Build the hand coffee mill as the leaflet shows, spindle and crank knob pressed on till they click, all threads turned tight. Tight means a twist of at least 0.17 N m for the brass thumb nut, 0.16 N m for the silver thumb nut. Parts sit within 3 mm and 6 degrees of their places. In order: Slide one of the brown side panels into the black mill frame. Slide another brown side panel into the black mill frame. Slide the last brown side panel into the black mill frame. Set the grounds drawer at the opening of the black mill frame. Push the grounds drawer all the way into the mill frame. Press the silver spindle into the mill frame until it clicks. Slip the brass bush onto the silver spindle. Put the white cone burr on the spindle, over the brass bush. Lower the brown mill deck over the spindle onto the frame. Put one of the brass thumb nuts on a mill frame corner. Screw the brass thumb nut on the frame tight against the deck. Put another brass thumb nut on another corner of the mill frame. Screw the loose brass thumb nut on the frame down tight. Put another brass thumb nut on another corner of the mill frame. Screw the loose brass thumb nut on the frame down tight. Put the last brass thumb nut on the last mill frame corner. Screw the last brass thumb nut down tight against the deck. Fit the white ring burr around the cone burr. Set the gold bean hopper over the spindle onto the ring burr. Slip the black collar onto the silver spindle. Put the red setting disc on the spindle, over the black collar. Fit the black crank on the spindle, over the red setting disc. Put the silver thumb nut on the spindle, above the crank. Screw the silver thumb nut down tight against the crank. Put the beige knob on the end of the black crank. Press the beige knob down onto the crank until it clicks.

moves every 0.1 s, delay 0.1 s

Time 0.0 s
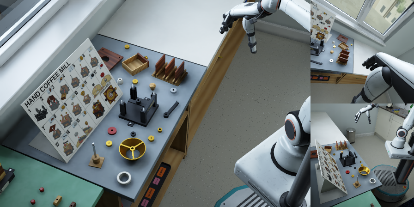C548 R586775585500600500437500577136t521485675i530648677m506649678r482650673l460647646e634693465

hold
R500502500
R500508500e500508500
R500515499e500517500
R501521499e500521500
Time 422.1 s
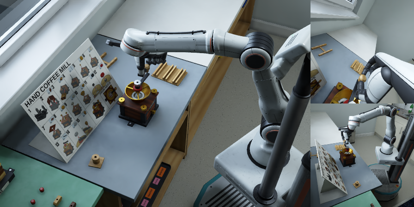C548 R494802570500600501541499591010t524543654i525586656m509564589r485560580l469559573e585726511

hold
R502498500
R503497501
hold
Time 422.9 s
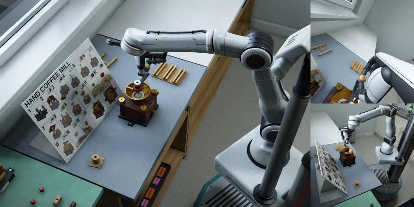C548 R495802570500600501541499591010t524543654i525586657m509564589r485560580l469559573e585726511

R501503500
hold
hold
hold
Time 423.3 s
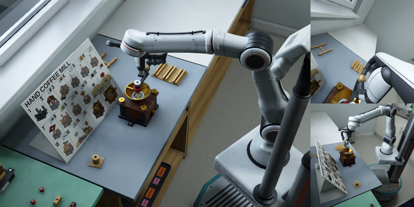C548 R495803570500600501541499591010t524543654i525586657m509564589r485560580l469559573e585726511

R502499500
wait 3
R501500500
R501502500
hold
R501500500
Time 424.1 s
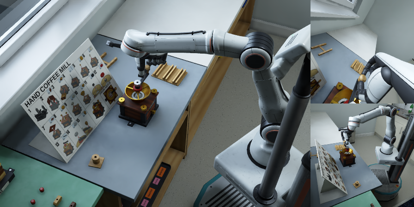C548 R495804570500600501541499591010t524543654i525586657m509564589r485560580l469559573e585726511

hold
hold
hold
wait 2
R502502500
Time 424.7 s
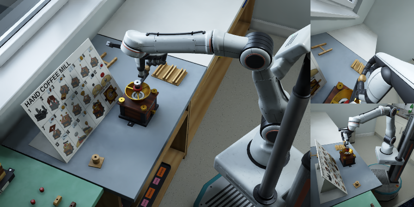C548 R495804570500600501541499591010t524543654i525586657m509564589r485560580l469559573e585726511

R502505500499500499500t501506498i501494498r500501499
Rt500502499i500498499
Rt500499500i500501500r500499500
Rt500499500r500499500
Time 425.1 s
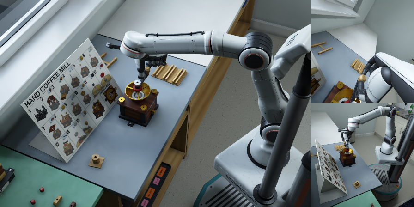C548 R495805570502600500541499591011t525543654i525587657m509564589r486561580l469559573e584726511

Rt500498500i500501500
Rt500497500i500502500
Rt499494500i499507499m500499502r500500502l500499502
Rt498490502i498512499m500499508r500497504l500499504
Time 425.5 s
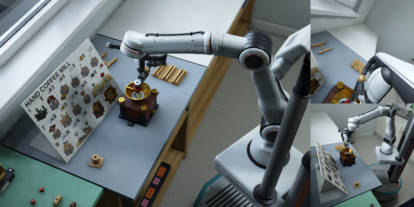C548 R495805570501600500541499591016t524540654i525590657m509563589r486559580l469559573e584726511

Rt496488510i497515507m500499508r500498508l500498504
Rt498493508i498510508m500500509r500499506l502496505
Rt502494505i499504505m500500508r500500504l501497505
R501500499t502496501m500500506r500500503l501499504
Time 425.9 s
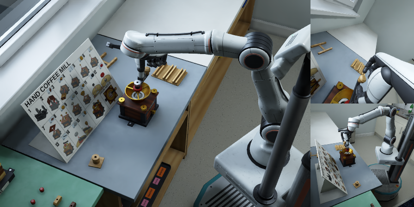C548 R495805570501600500541499591033t522529663i522606664m509562600r486557588l470555579e584726512

Rr500500503
Rt499497500m500500502r500500503l501500503
Rt495498499r500500503
hold
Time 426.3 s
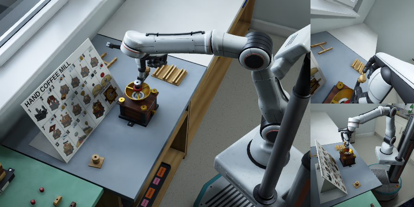C548 R495805570501600500541499591035t523527663i522605664m509562605r486557592l470555583e584726511

Rl500501501
Rr500500501
R501498500498501502500t502501500
R501497501495501503500
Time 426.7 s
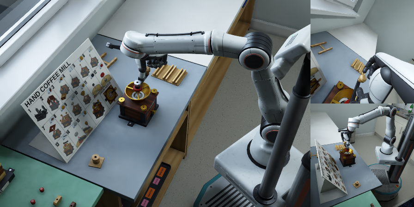C548 R495806569501600500541500591036t519526662i522605664m509562606r486557594l470556584e584726512

R501495502492501505500t503501500
R501494502488501507500
R502495502485501508500
R503498503484501509500
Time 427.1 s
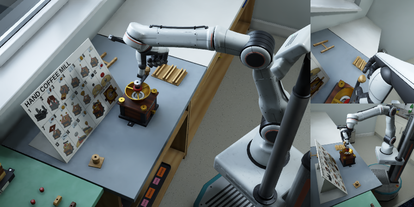C548 R494804569493599485542517589035t522527662i522605664m509562606r486557594l470556585e587725514

R503500503484500509500
R503501503484500509500
R502501503484500508500
R503502503483500508500
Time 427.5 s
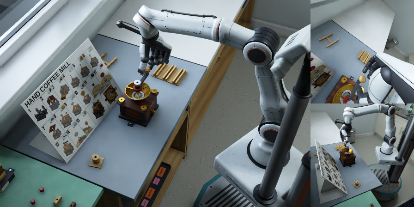C548 R494804569481590461539543581035t522527662i522605664m509562606r486557594l470556585e589725518

R503502502483500509500
R503502502484500509500
R503502502484500509500
R503503502483500508500
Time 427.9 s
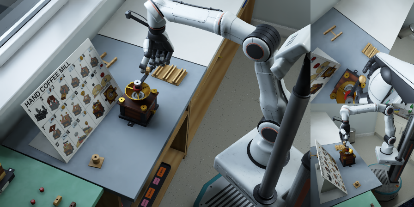C548 R494804569470574440532567567035t522527662i522605664m509562606r486557594l470556585e590726523

R503503502483500508500
R502502502484500509500
R502502501484500509500
R502503501484500508500
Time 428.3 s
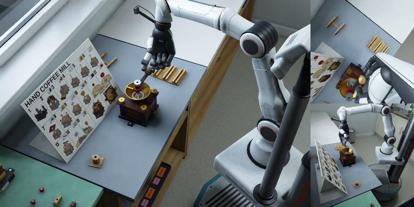C548 R494804569462552423522585547035t522527662i522605664m509562606r486557594l470556585e589728530

R502503501483500508500
R502502500483500509500
R502502500484499508500
R502502500485499508500
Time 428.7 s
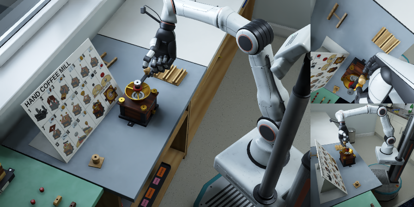C548 R494804568458526413511597524035t522527662i522605664m509562606r486557594l470556585e587733539

R501502500487500506500
R502501500491500504500
R501500500495500503500
hold
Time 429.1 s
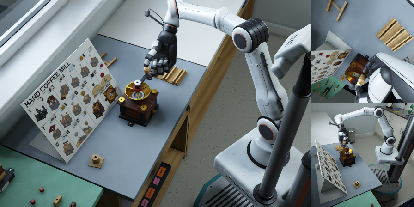C548 R494804569457508410503600507035t522527662i522605664m509562606r486557594l470556585e585736544

R501500499499500501500
hold
hold
hold
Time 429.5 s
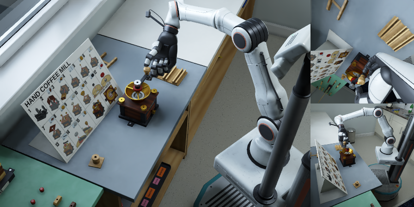C548 R494804568457506410502600505035t522527662i522605664m509562606r486557594l470556585e585736544

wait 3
R500499498499500500500t501505492i501495492
R500499497
R500499497t501504494i501496495
Rt501503499i501496500
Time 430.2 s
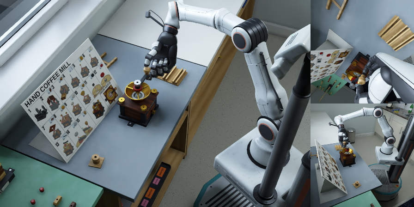C548 R493804568457505410502600504028t523532655i523600656m509562606r486557594l470556585e585736544

hold
Rt500502500i500497500
Rt500502500
hold
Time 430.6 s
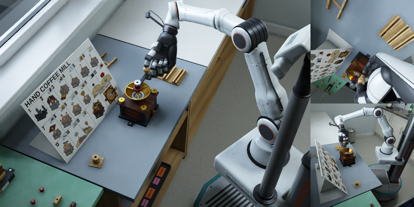C548 R493804568457505410502600504024t523535655i524597657m509562606r486557594l470556585e585736544

Rt501502500
hold
hold
hold
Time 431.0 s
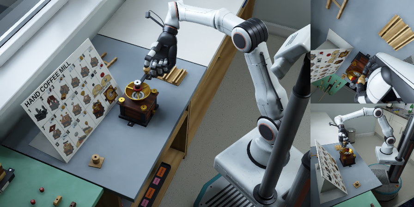C548 R493804568457505410502600504022t524536655i524597657m509562606r486557594l470556585e585736544

Rt500503499i501496498m500500499r500500499
Rt501511497i502488496m500500496r500501496l500500497
Rt501519493i503481492m500499495r500500496l501500496
Rt502523491i504478490m500500495r500500496l501501496
Rt502522491i503481491m500500495r500500496l501501496
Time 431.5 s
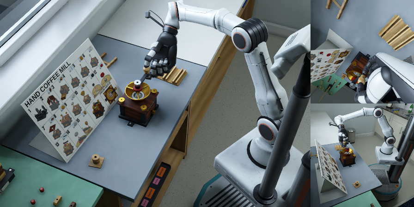C548 R493804567457505410502600504018t524538654i524593656m509562601r486557590l470556581e585736544

Rt502521492i503482492m500500496r500500496l501501497
Rt502519493i503483493m500500496r500501496l500501497
Rt502517494i503485494m500500496r500501496l500501497
Rt502515495i502487495m500500496r499501496l500501497
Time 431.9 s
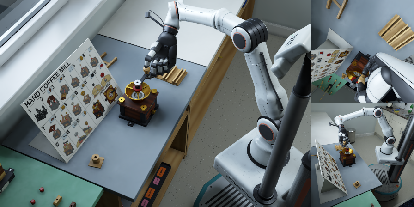C548 R493804568457505410502600504018t524539655i524594656m509562595r486558585l470557577e585736544

Rt502513495i502488495m500500496r499501496l500501497
Rt502512496i502489496m500501497l500501497
Rt501511496i501490496m500501497r500502498l500501498
Rt501510497i501491497m500502498
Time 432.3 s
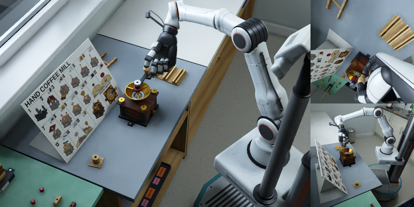C548 R493804568457505410502600504018t524539655i525594656m509563591r486559581l469559573e585736544

R500499500i501492497r500502499
R499500501501499499500t501509497
Rt500504499i500496499
Rt500499500i500499500m500499500r500499500
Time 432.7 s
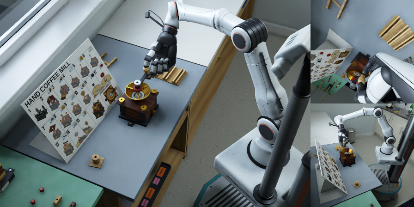C548 R493804568458506410503600505019t524538655i524594656m509564589r486561580l469559572e584737544

Rt500499500i500501500
Rt500498500i500502499
Rt500498500i500502499l499500500
Rt500496500i500503499
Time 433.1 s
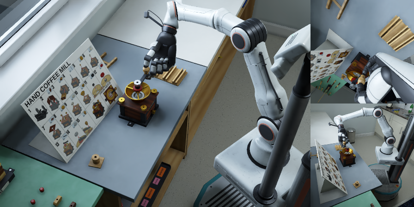C548 R493804568458506410503600505023t524536655i524597656m509563589r486560580l469559572e584736544

Rt496492508i498509507m500499507r500498506l500498505
Rt496494506i498509508m500497510r500498505l501498504
Ri498506506m500499512r500498510l502498507
Rt499499501i500501501m500500509l501500505
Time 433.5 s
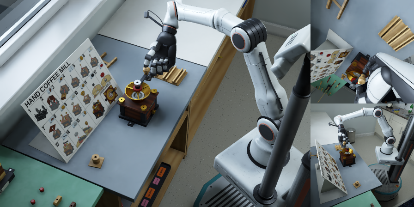C548 R493804568458506410503600505034t520529661i522606664m509561599r486557587l469557578e584736544

Ri500499500r500500506l500501504
Rt500499501m500501503l500500502
R501499499500499500500t502499501r500500502l500500502
hold
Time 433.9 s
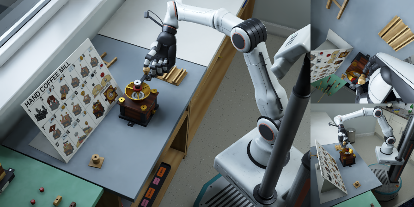C548 R493804568458506409503600505035t521528662i522606664m509562605r486557593l469557582e584737544

R501499500t501500500l501499501
R503499504l501499501
R505499509
R508498516l500499501
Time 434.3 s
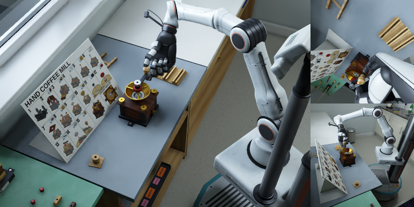C548 R494805570458506409503600505035t522528662i522605664m509562605r486557593l470556584e584737545

R511496521
R512489523503500499500
R512480522507499498500
R511469520511499496500
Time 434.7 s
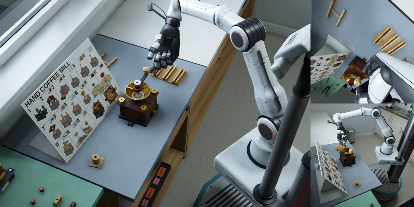C548 R498800580459511409505599510035t522528662i522605664m509562605r486557593l469555584e585739549

R510462519514500494500
R509460516514500494500
R508464514513500494500
R506473511509500496500
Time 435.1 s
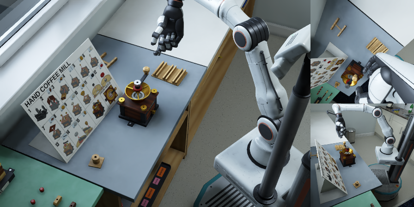C548 R502786588461533414514594530035t522528662i522605664m509562605r486557593l469555584e587737546

R504482507506500497500
R502490503
hold
hold
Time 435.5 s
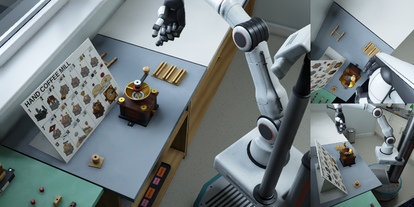C548 R503781590462539417517592536035t522528662i522605664m509562605r486557593l469555584e586737546

hold
hold
hold
hold
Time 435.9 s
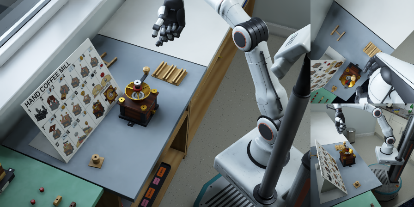C548 R503781590462539416516592535035t522528662i522605664m509562605r486557593l469555584e586737546

hold
hold
hold
hold
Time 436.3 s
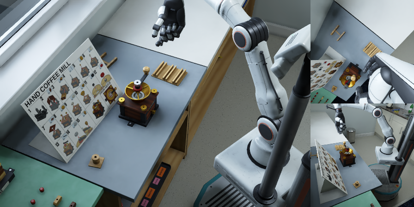C548 R503781590462539416516592535035t522528662i522605664m509562605r486557593l469555584e586737546

done
